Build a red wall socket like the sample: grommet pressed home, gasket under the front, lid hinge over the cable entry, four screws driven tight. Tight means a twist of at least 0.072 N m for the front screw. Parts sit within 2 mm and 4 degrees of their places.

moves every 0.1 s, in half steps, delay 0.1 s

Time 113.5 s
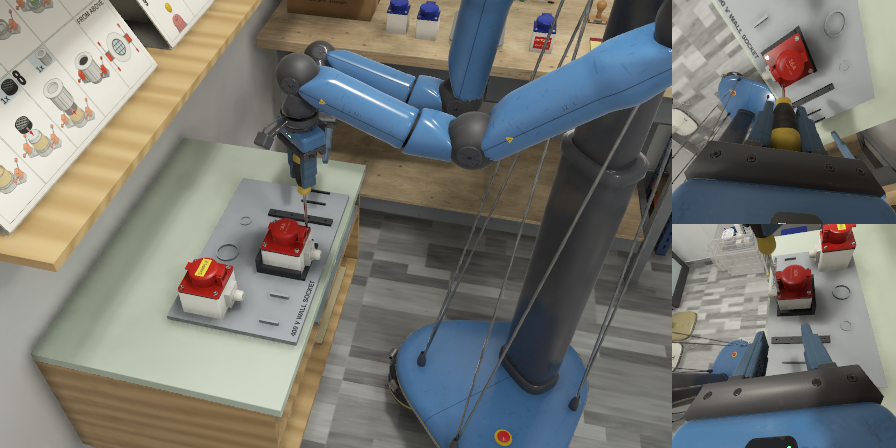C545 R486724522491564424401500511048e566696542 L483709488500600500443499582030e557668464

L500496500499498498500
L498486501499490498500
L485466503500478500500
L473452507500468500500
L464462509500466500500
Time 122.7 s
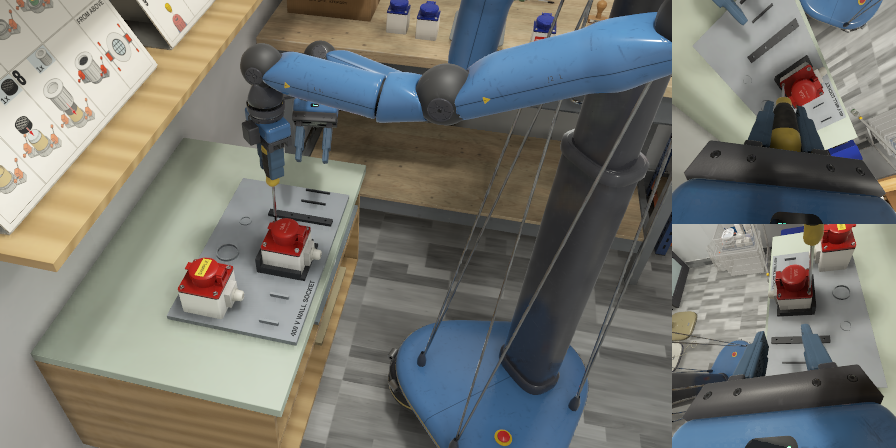C545 R486724522491564424401500511048e566696542 L467707493500600500553500415030e544648469

L498500501500392500500
L498498501500392500500
L498498501500392500500
L498498501500392500500
L498500501500400500500
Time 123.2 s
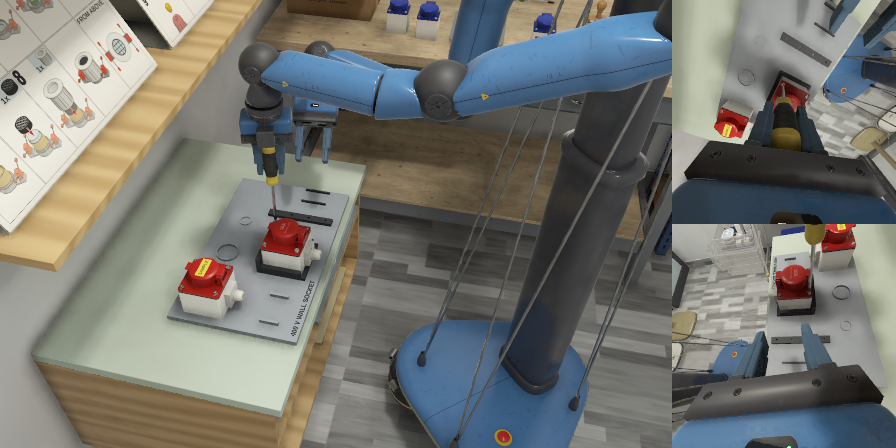C545 R486724522491564424401500511048e566696542 L467707494500600500599500513030e543646469

L499506498500438500500
L500510500500488500500
L503506500500544500500
L503506500500588500500
L503504500500606500500
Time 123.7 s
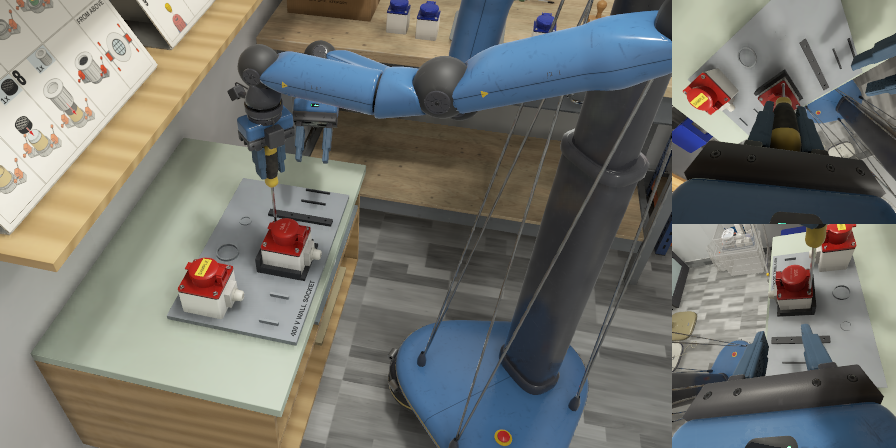C545 R486724522491564424401500511048e566696542 L467708494500600500589500545030e542645469

L503502500500608500500
L502504499500608500500
L502504499502608499500
L503502498502610499500
L502504499501610502500
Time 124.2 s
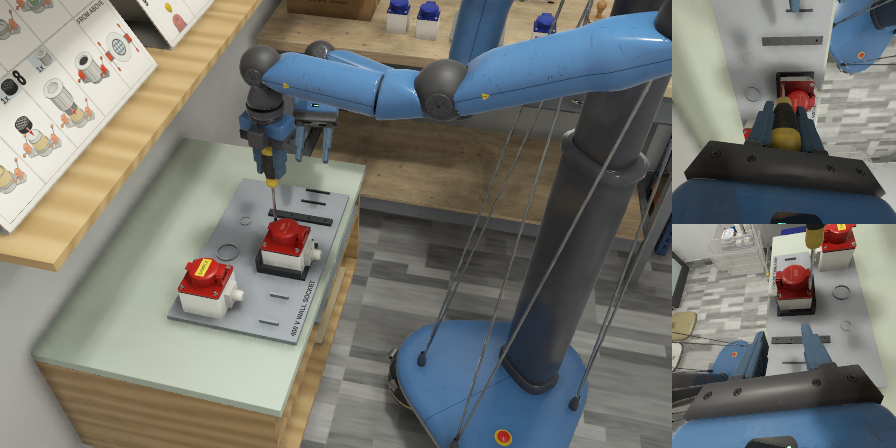C545 R486724522491564424401500511048e566696542 L467708494500600500585500447030e543646469

L502504499500610500500
L502504499500608500500
L500504497502608499500
L499502498502610499500
L499504498500610500500
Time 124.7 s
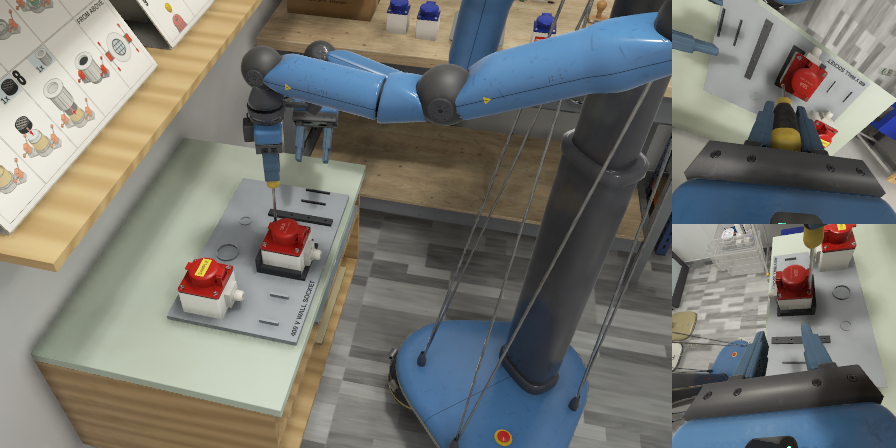C545 R486724522491564424401500511048e566696542 L467708493500600500497500400030e544648469

L500504500500610500500
L500504500500610500500
L498502501500610500500
L498504501500608500500
L498504501500608500500
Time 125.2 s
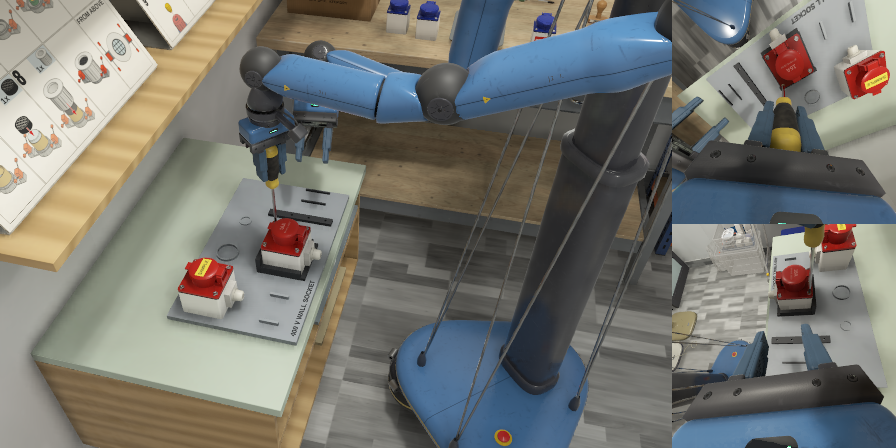C545 R486724522491564424401500511048e566696542 L467708493499600500412499452030e543647469

L498504501502608499500
L498502501500610500500
L500504503500610500500
L500504503500610500500
L500504503500608500500
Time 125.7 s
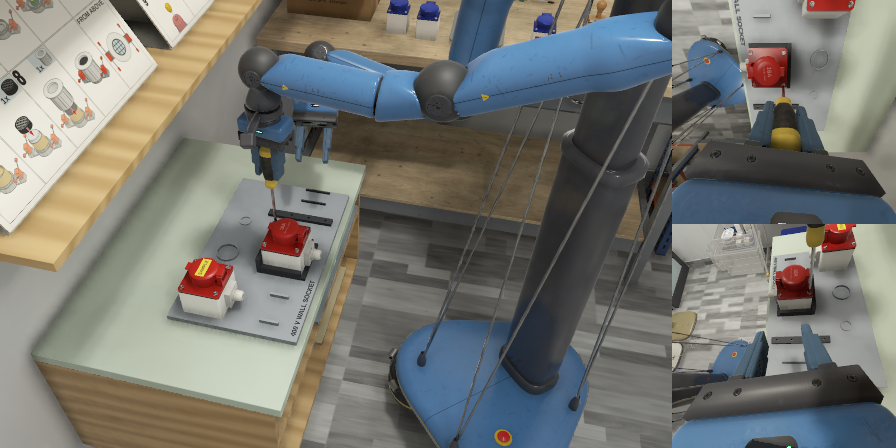C545 R486724522491564424401500511048e566696542 L466708493500600500414500551030e542646469

L500502503500600500500
L501502502500562500500
L500502500500522500500
hold
hold
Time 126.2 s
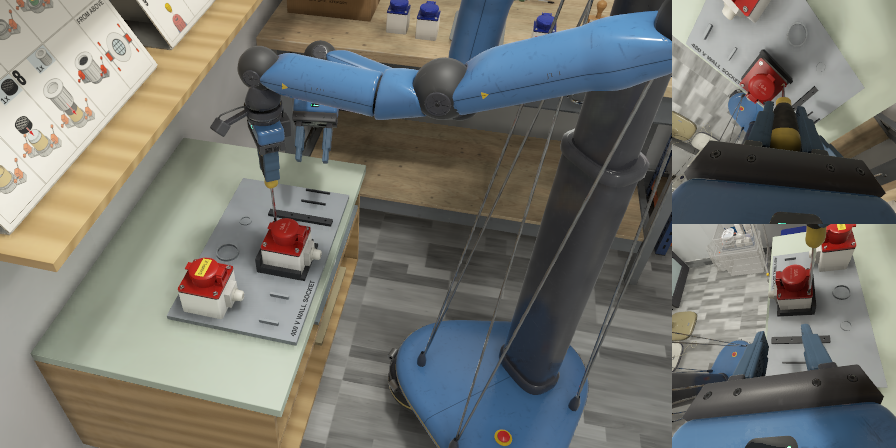C545 R486724522491564424401500511048e566696542 L466708493500600500467500594030e542645469

L500496500500500500500
L500492500500492500500
L502492499500454500500
L502496499500414500500
L502498499500396500500
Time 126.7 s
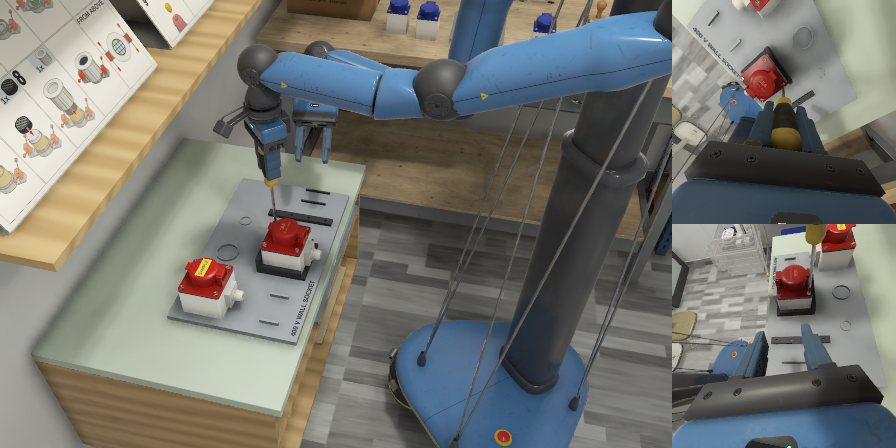C545 R485724522492564424401500511048e566696542 L466707493500600500445500583030e542646469

L503498498500392500500
L503498498500392500500
L503500498500392500500
L502500499500392500500
L503498500502392499500
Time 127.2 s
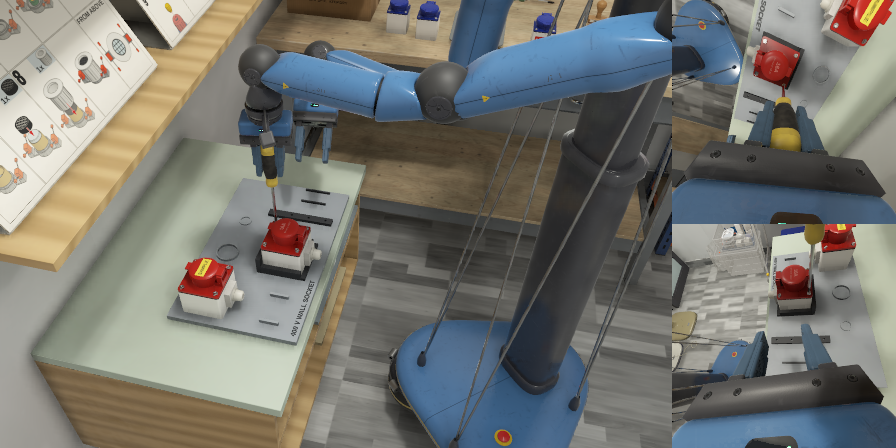C545 R486724522491564424401500511048e566696542 L467707493500600500400500495030e543647469

L503498500502392499500
L503498500500392500500
L503498500500392500500
L502498503500392500500
L502500503500392500500
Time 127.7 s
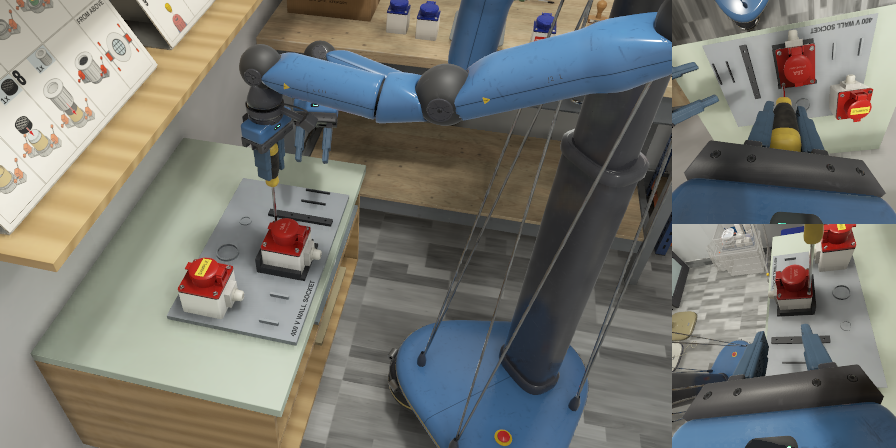C545 R486724522491564424401500511048e566696542 L467707493500600500454500411030e543648469

L501500502500392500500
L501500502500392500500
L501498502500392500500
L500498503500392500500
L500498503500394500500
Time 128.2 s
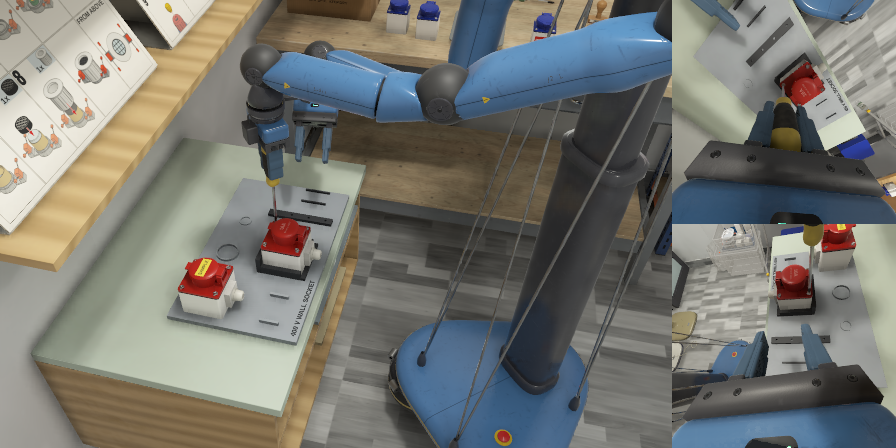C545 R486724522491564424401500511048e566696542 L467707493500600500553500415030e544648469

L500498503500394500500
L498498501500392500500
L498498501501392502500
L497500500501392502500
L499500498500392500500
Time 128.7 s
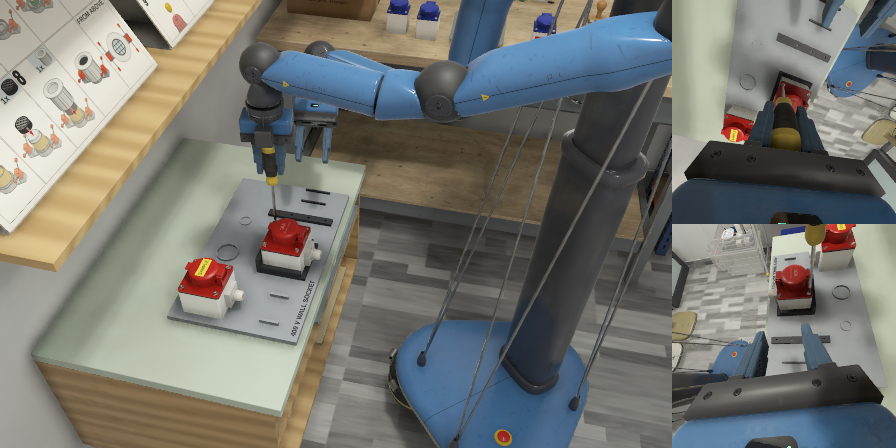C545 R486724522491564424401500511048e566696542 L467707494500600500600500502030e543647469

L497498500500398500500
L500506500500438500500
L501510502500486500500
L503506500500542500500
L503504500500588500500
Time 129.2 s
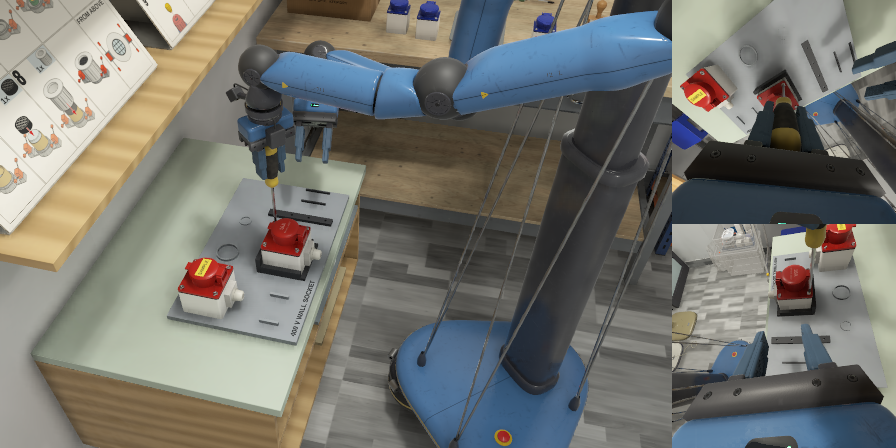C545 R486724522491564424401500511048e566696542 L466708494500600500585500552030e542645469

L503502500500606500500
L502502499500608500500
L502502499502608499500
L502502499502608499500
L502502499500608500500
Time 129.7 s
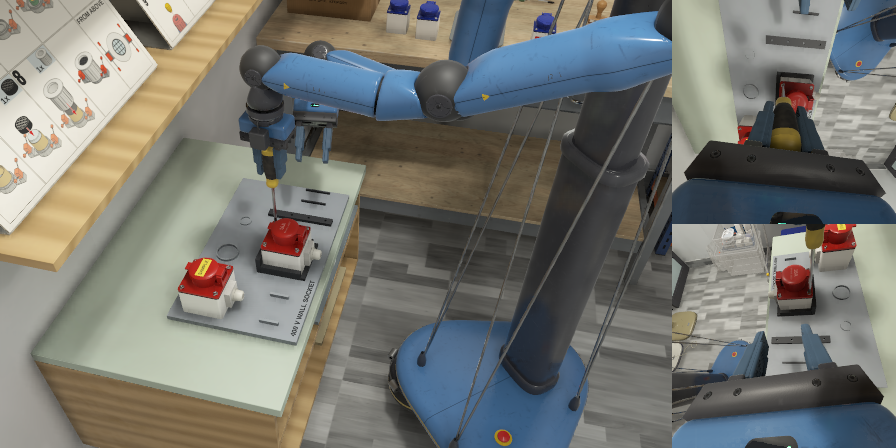C545 R486724522491564424401500511048e566696542 L467708494500600500590500456030e543646469

L502502499500608500500
L502502499500608500500
L502502499500608500500
L500502497502608499500
L500502497502608499500
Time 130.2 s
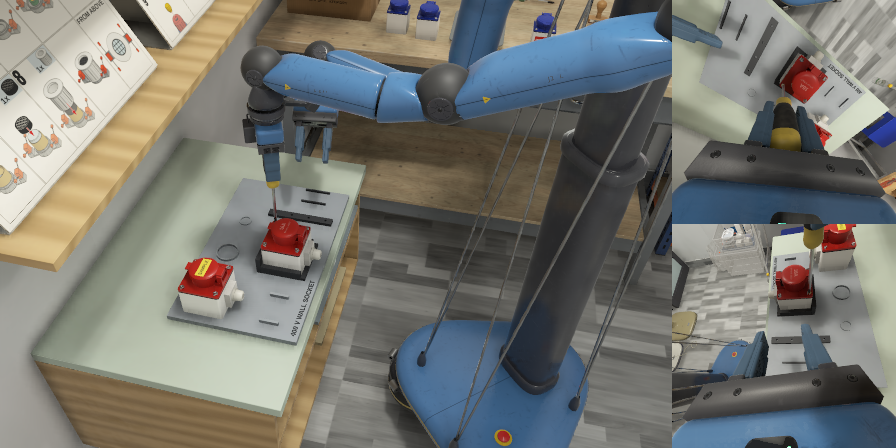C545 R486724522491564424401500511048e566696542 L467708493500600499507499400030e544648469

L499502498500608500500
L500502500500608500500
L500502500500610500500
L498502501500610500500
L498502501500608500500
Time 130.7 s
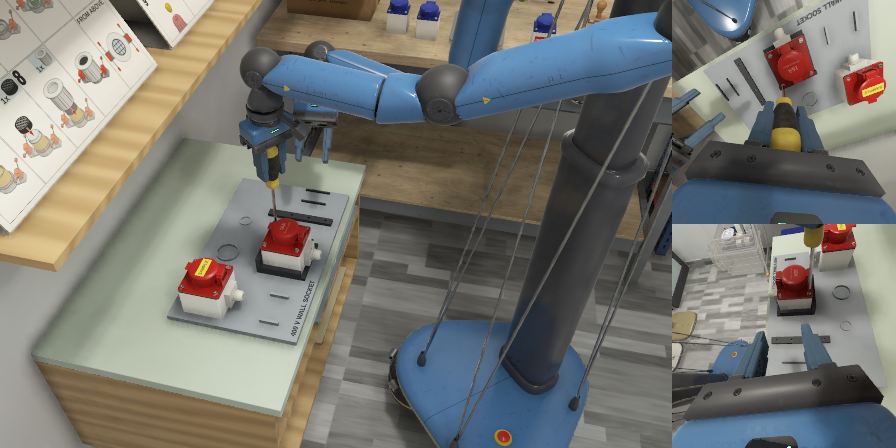C545 R486724522491564424401500511048e566696542 L467708493499600500417499444030e543648469

L498502501500608500500
L498502501500608500500
L498502501499608498500
L498502501499608498500
L500502503500608500500
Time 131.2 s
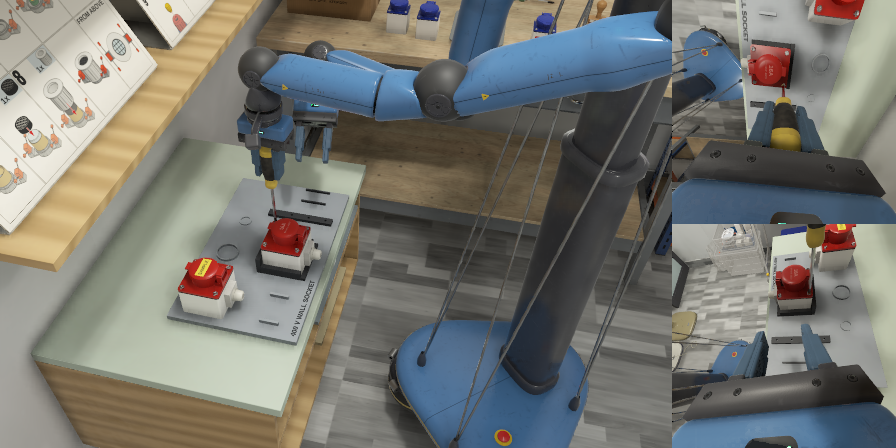C545 R486724522491564424401500511048e566696542 L466708493500600500410500543030e543646469

L501502502500608500500
L501502502500600500500
L500502500500562500500
hold
hold
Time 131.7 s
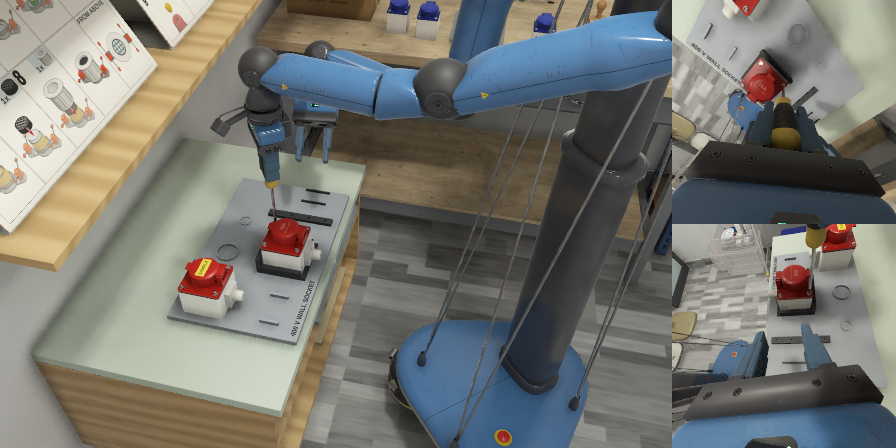C545 R486724522491564424401500511048e566696542 L466708493500600500467500594030e542645469

L500502500500500500500
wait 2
L500496500
L500492500500492500500
L500492500500452500500
L500494497500412500500
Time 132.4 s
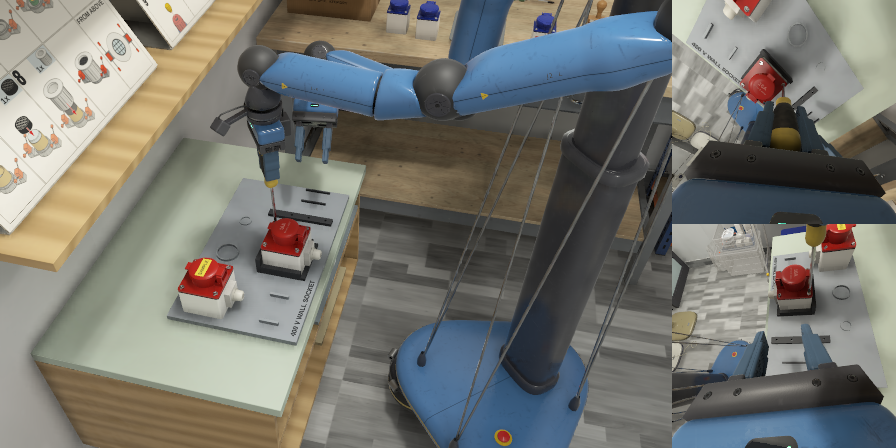C545 R486724522492564424401500511048e566696542 L466708493500600500465500594030e542646469

L502498496500396500500
L503498498500392500500
L504498499502392499500
L503500500502392499500
L502500499500392500500
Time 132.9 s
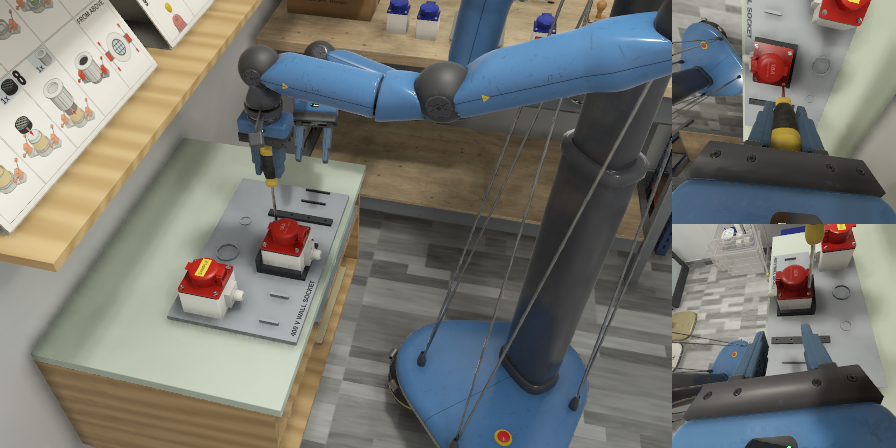C545 R486724522491564424401500511048e566696542 L467707493500600500401500516030e543647469

L502498499500394500500
L503498500500392500500
L503498500500392500500
L504498502500392500500
L504498502500392500500
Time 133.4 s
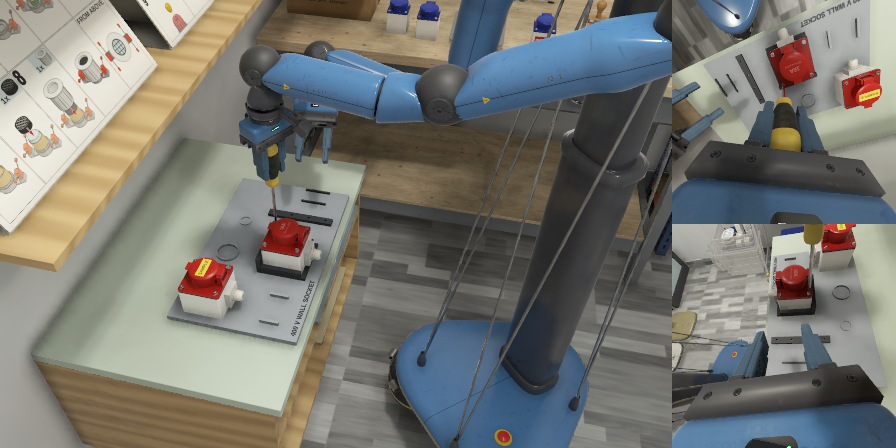C545 R486724522491564424401500511048e566696542 L467707493500600500436500423030e543648469

L501500502502392499500
L501500502502392499500
L501498502500392500500
L500498503500394500500
L500498503500392500500
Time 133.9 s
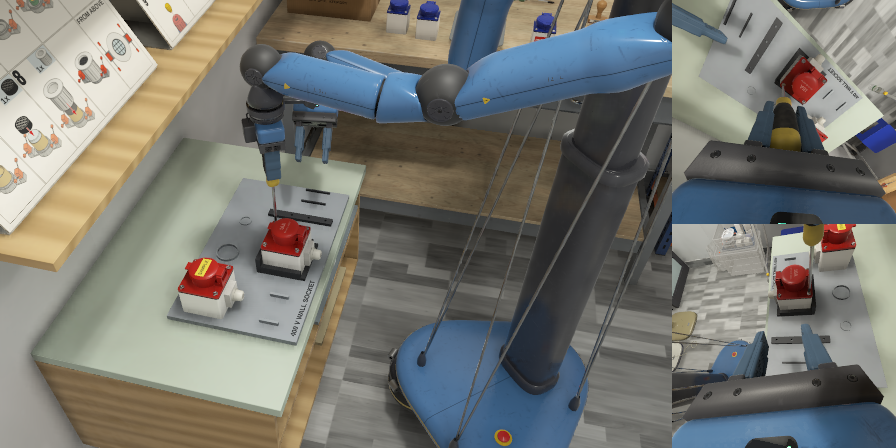C545 R486724522492564424401500511048e566696542 L467707493500600500534500406030e544648469

L500498503500392500500
L500500503500392500500
L498500501500392500500
L498498501500392500500
L498498501500392500500
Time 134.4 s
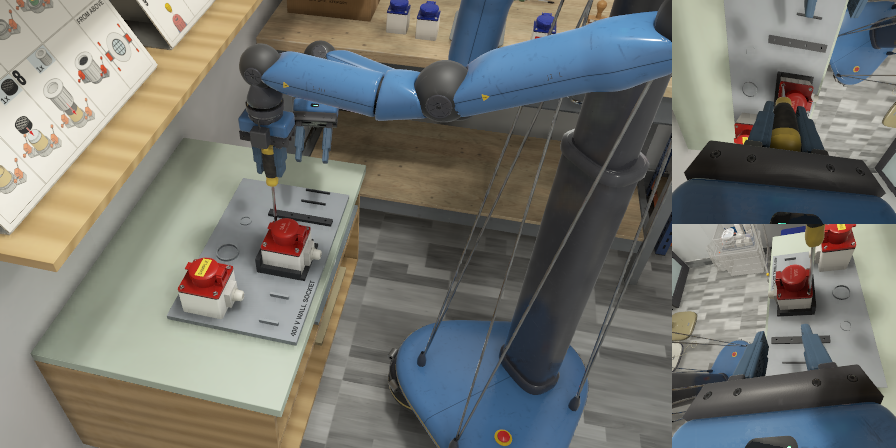C545 R486724522491564424401500511048e566696542 L467707494500600500598500482030e543646469

L500498500500392500500
L499500498500400500500
L499506498500438500500
L500510500500486500500
L501506502500542500500
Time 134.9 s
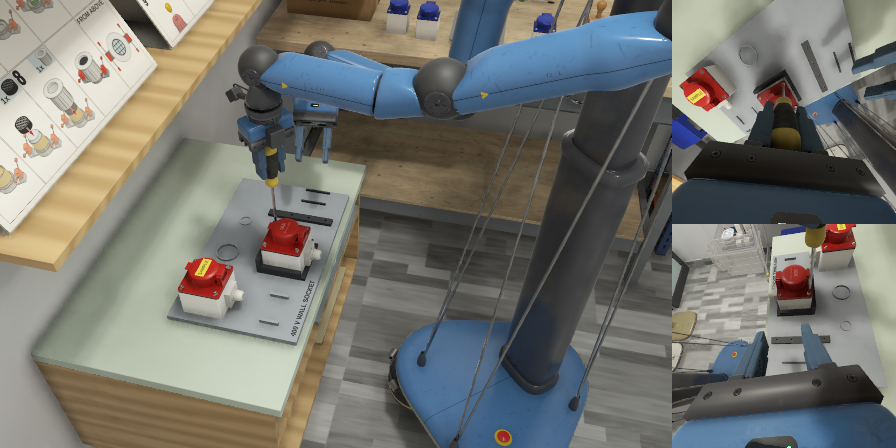C545 R486724522491564424401500511048e566696542 L466708494500600500582500557030e542645469

L503504500500588500500
L503504500500606500500
L503502500500610500500
L502502499500608500500
L502502499502608499500
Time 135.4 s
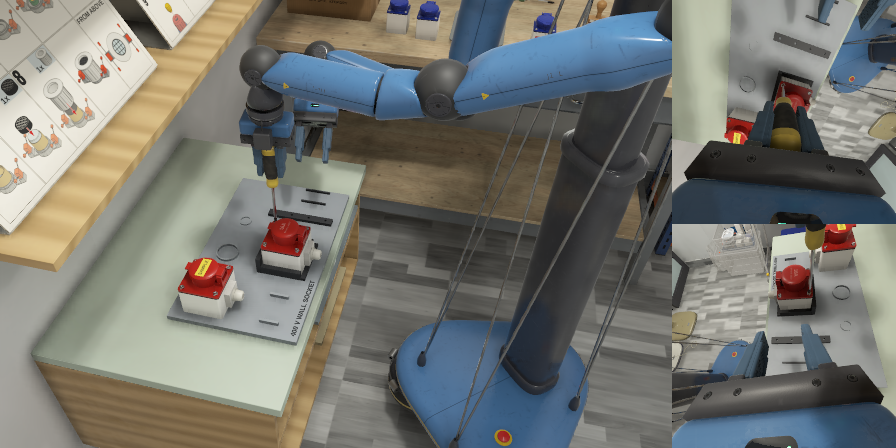C545 R486724522491564424401500511048e566696542 L467708494500600499597500475030e543646469

L502502499503610500500
L502502499501608502500
L502502499500608500500
L502502499500608500500
L499502498502608499500
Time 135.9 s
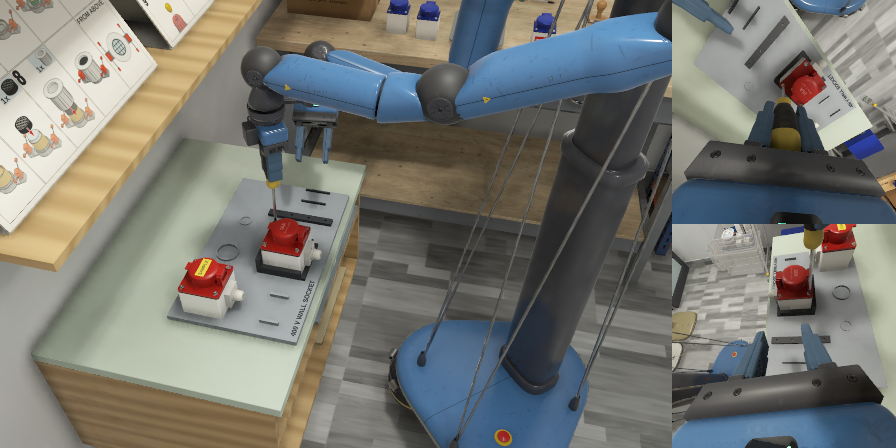C545 R486724522491564424401500511048e566696542 L467708493499600500527500404030e544648469

L499502498502608499500
L500502500500608500500
L500502500500608500500
L500502500500608500500
L500502500502608499500
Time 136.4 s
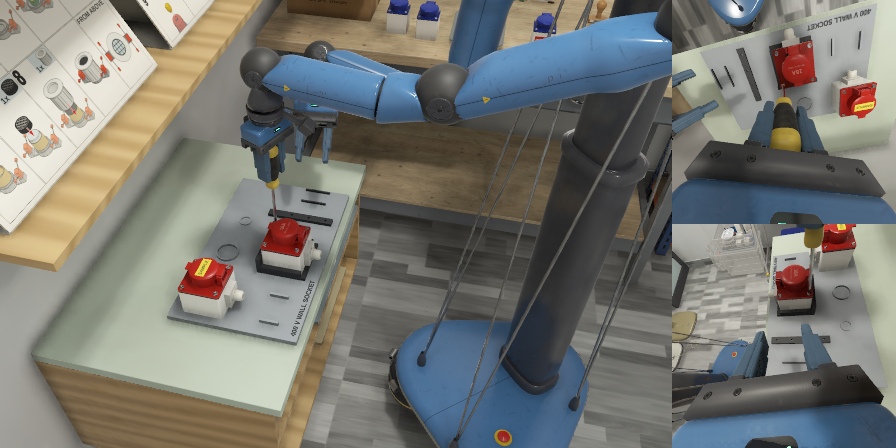C545 R486724522491564424401500511048e566696542 L467708493499600500431499428030e543647469

L498502501502608499500
L498502501500608500500
L498502501500608500500
L498502501500608500500
L500502503500608500500
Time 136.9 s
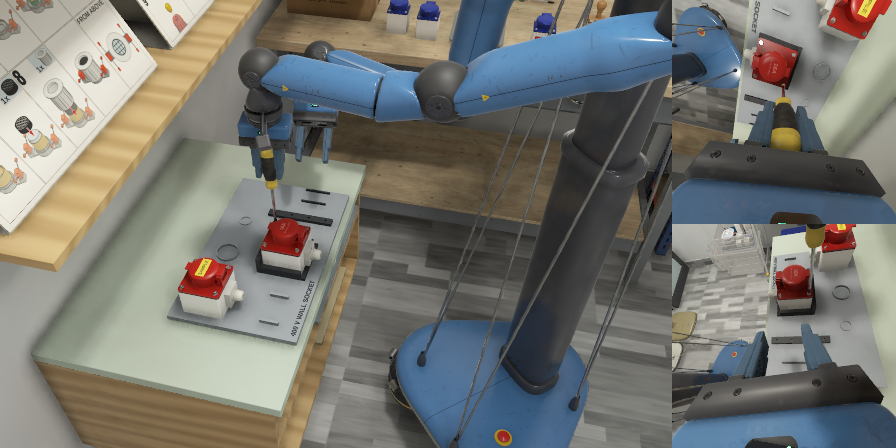C545 R486724522491564424401500511048e566696542 L466708493500600500403500523030e543646469

L500502503500608500500
L500502503500608500500
L501502502500600500500
L501502502500562500500
L500502500500522500500
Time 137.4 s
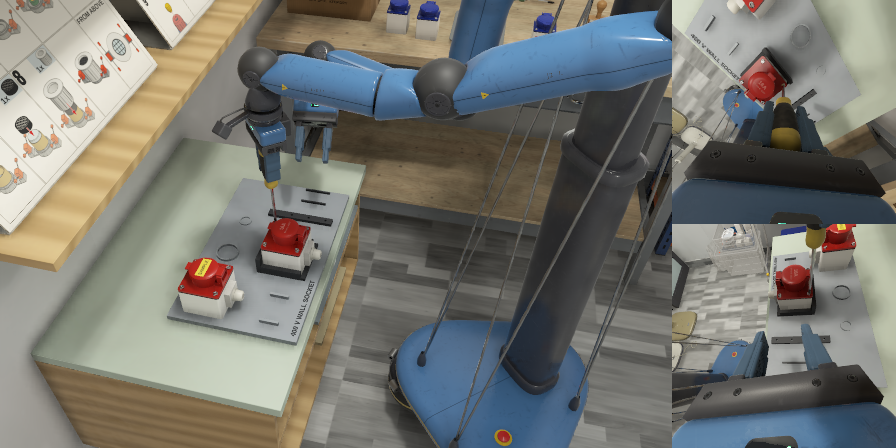C545 R486724522491564424401500511048e566696542 L466708493500600500463500593030e542645469

hold
hold
L500496500
L500492500500490500500
L500492500500452500500
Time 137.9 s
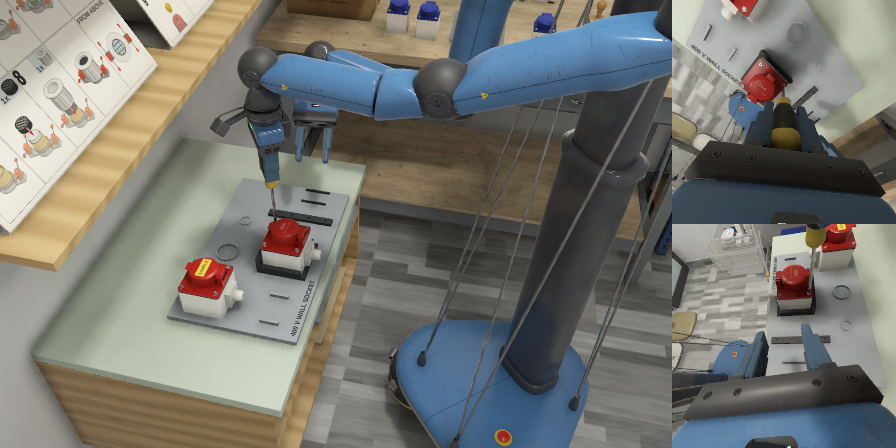C545 R486724522491564424401500511048e566696542 L466708493500600500467500594030e542645469

L502496499500412500500
L503498498500396500500
L503498498500392500500
L503498498500392500500
L502498499499392498500
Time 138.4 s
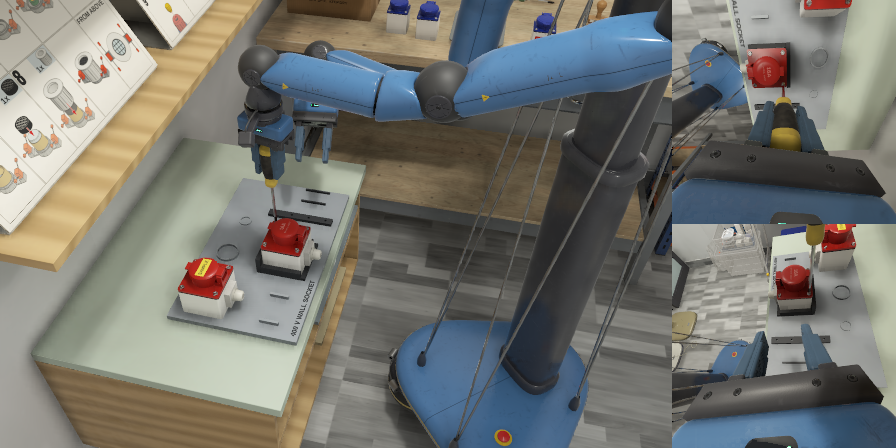C545 R486724522491564424401500511048e566696542 L466707493499600500407499536030e543646469

L502498499502392499500
L503498500500392500500
L504500499500392500500
L501498502500392500500
L503500500500394500500
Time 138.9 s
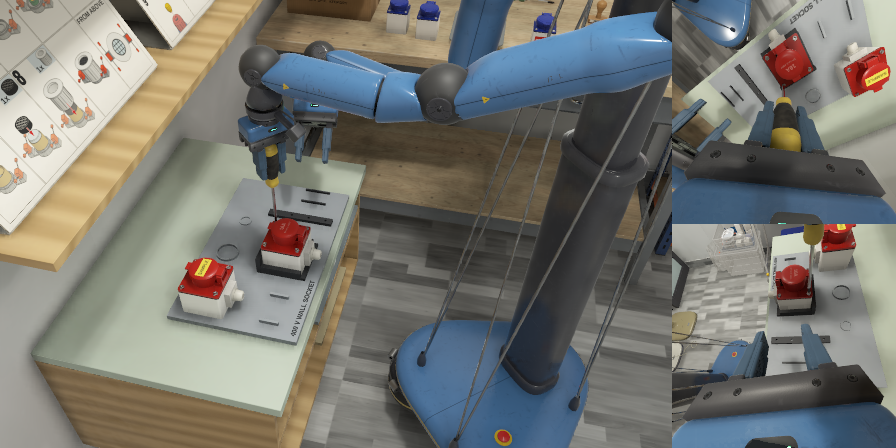C545 R486724522492564424401500511048e566696542 L467707493500600500422500438030e543647469

L502498503500392500500
L502498503500392500500
L501498502500392500500
L501500502500392500500
L501500502500392500500
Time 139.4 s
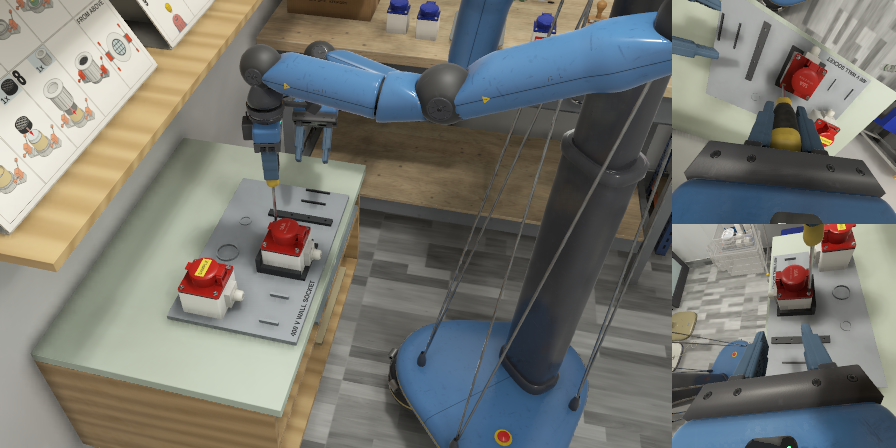C545 R486724522491564424401500511048e566696542 L467707493500600500514500401030e543647469

L500498503500392500500
L500498503501392502500
L498498501501392502500
L498500501500392500500
L498498501500392500500
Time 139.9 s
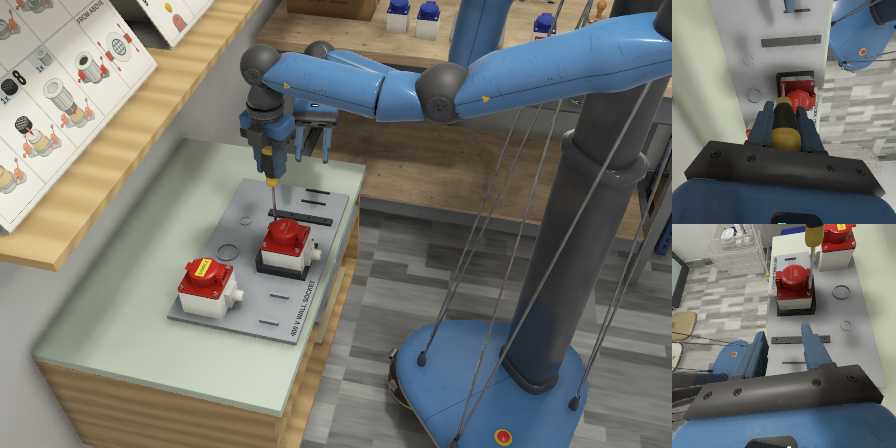C545 R486724522491564424401500511048e566696542 L467707494500600500592500462030e543647469

L498498501500392500500
L500500500500392500500
L499500498500400500500
L500504500500438500500
L500508500500486500500
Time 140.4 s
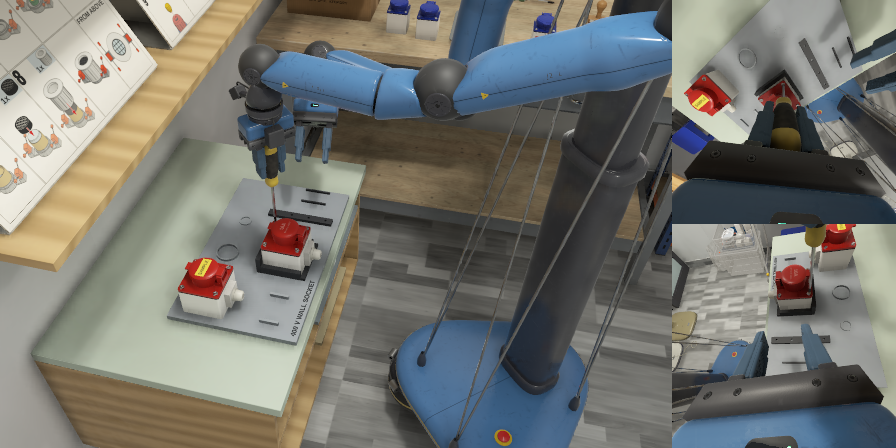C545 R486724522491564424401500511048e566696542 L466708494500600500584500554030e543646469

L501506502500544500500
L503504500500588500500
L503502500500604500500
L502502499500608500500
L502502499502610499500
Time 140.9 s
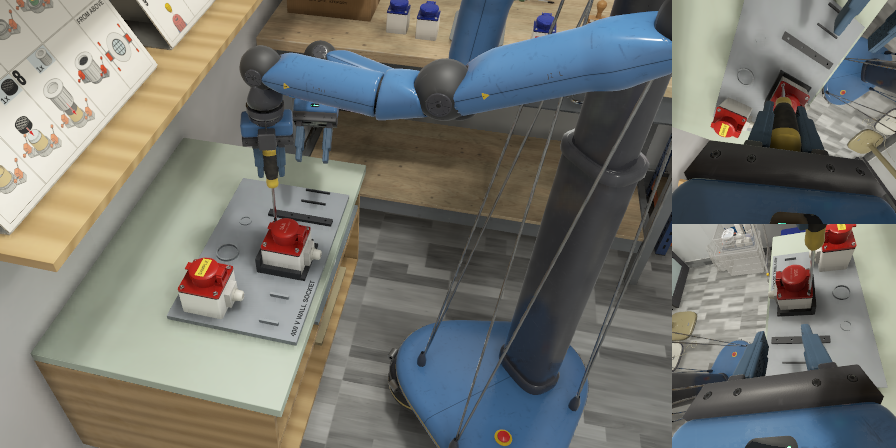C545 R486724522491564424401500511048e566696542 L467708494500600499600500496030e543646469

L502502499502608499500
L502502499500608500500
L502502499500608500500
L502502499502608499500
L500502497502608499500
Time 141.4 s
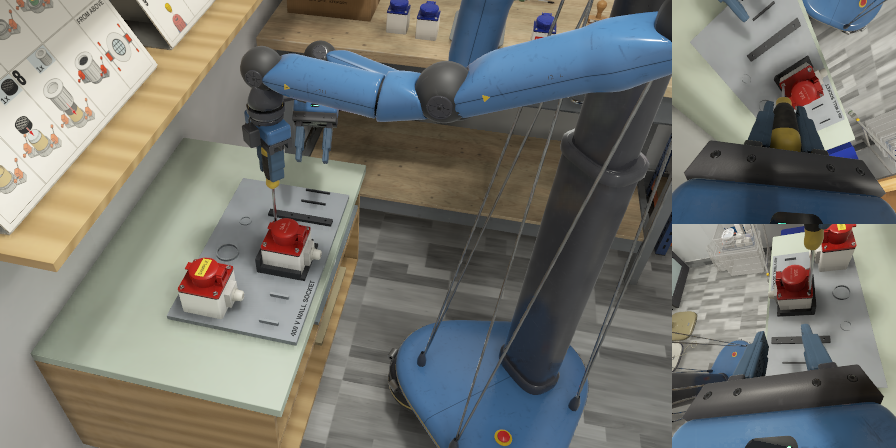C545 R486724522491564424401500511048e566696542 L467708493500600499547500412030e543647469

L502502499502608499500
L502502499500608500500
L502502499500608500500
L499502498502608499500
L499502498502608499500
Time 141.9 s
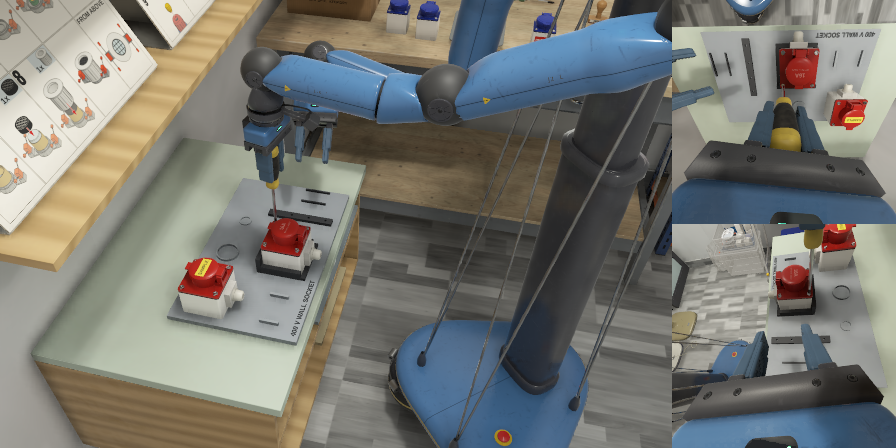C545 R486724522491564424401500511048e566696542 L467709493499600500447499415030e544648469

L500502500500608500500
L498502501500608500500
L498502501499608498500
L498502501500608500500
L501502502500608500500
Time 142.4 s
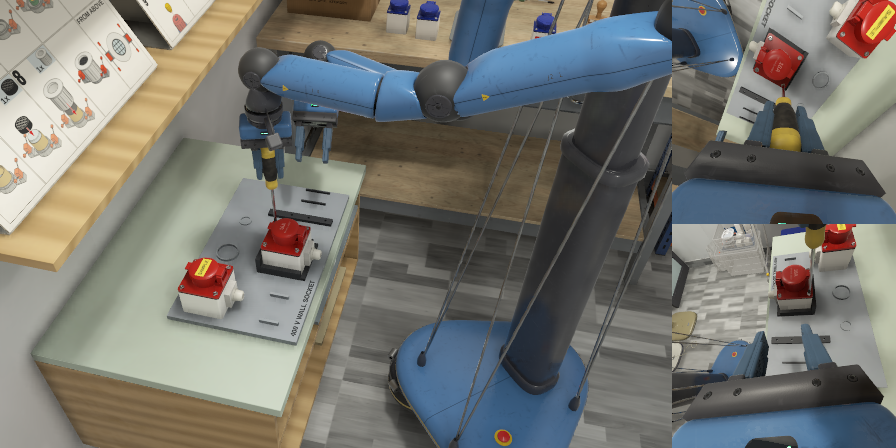C545 R486724522491564424401500511048e566696542 L466709493500600500400500502030e543646469

L500502503500608500500
L500502503500608500500
L500502503500608500500
L500502503500600500500
L500502500500562500500
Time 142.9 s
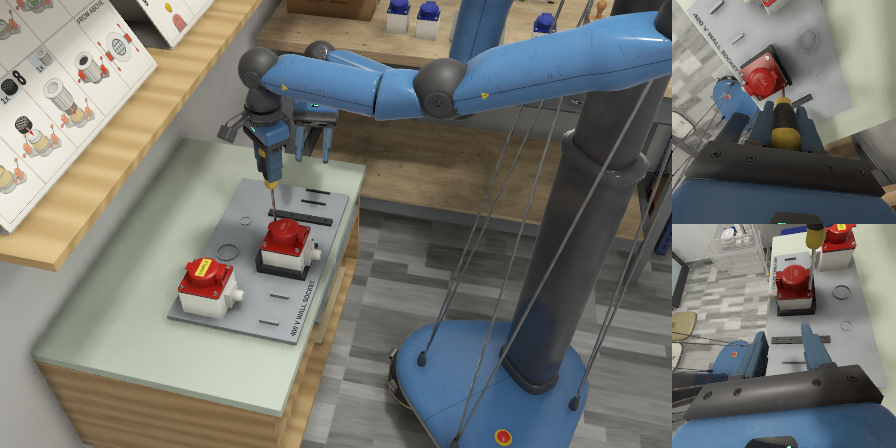C545 R486724522491564424401500511048e566696542 L466709493500600500451500587030e542645469

L500502500
hold
L500502500500500500500
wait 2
L500496500
L500492500500492500500
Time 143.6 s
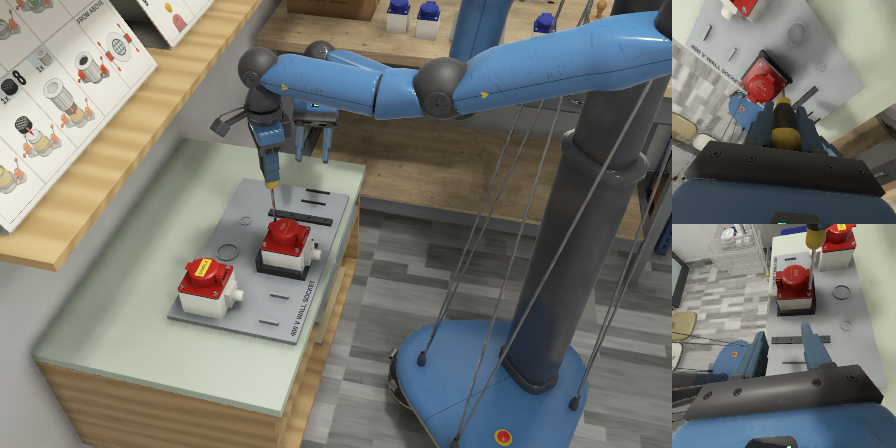C545 R486724522491564424401500511048e566696542 L466709493500600500468500595030e542645469

L502492499500452500500
L500494497500412500500
L500498497500396500500
L502498499500392500500
L503498498500392500500
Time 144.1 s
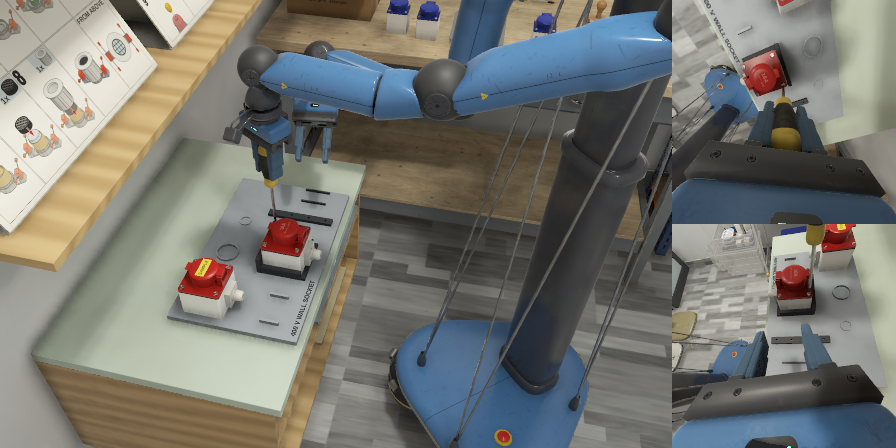C545 R486724522491564424401500511048e566696542 L466708493500600500422500563030e542646469

L503498498500392500500
L504500499502392499500
L503500500502394499500
L503498500500392500500
L501496502500392500500
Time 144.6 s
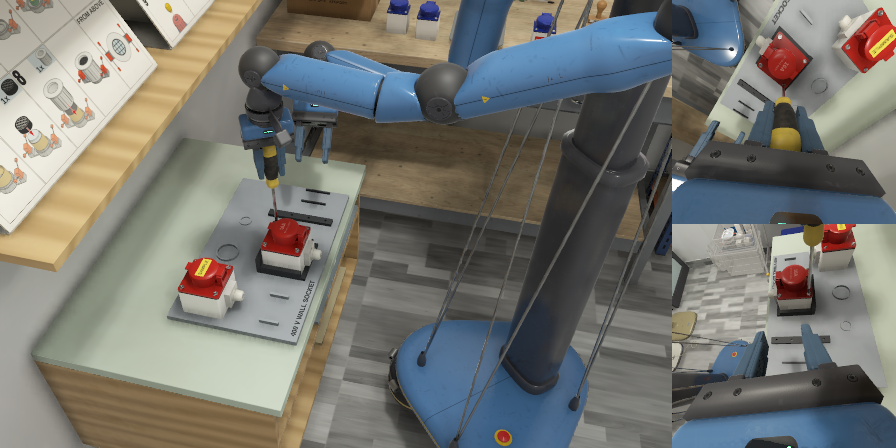C545 R486724522492564424401500511048e566696542 L467708493500600500406500465030e543647468

L501498502500392500500
L503500500500392500500
L504500502500392500500
L502498503500392500500
L501498502500392500500
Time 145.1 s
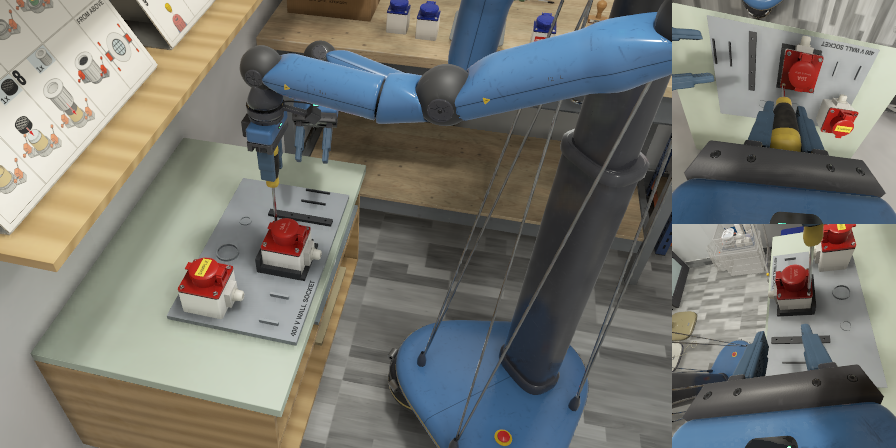C545 R486724522491564424401500511048e566696542 L467708493500600500483500401030e544648469

L500500503500392500500
L500500503500392500500
L500498503500392500500
L498498501500392500500
L498498501501392502500
